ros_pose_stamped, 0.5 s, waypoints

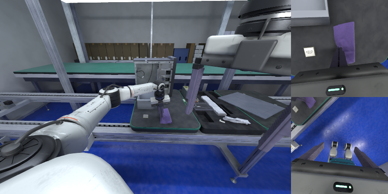R 366 73 348, 0 0 -100, 0 -100 0, 128. L 623 415 22, 19 -2 -98, 74 -65 16, 2. Camera 132 66 501, 60 64 -48, 73 -68 0
right_pose: {position: {x: 0.3656, y: 0.0730, z: 0.3483}, orientation: {x: -1.000, y: 0.000, z: 0.000, w: 0.001}}
right_gripper: {position: 0.1280}
left_pose: {position: {x: 0.6228, y: 0.4150, z: 0.0220}, orientation: {x: 0.905, y: 0.415, z: 0.081, w: 0.051}}
left_gripper: {position: 0.0016}

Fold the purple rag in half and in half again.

right_pose: {position: {x: 0.3655, y: 0.0731, z: 0.3483}, orientation: {x: -1.000, y: 0.000, z: 0.000, w: 0.000}}
left_pose: {position: {x: 0.6301, y: 0.4114, z: 0.0357}, orientation: {x: 0.882, y: 0.394, z: 0.161, w: 0.201}}
left_gripper: {position: 0.0000}
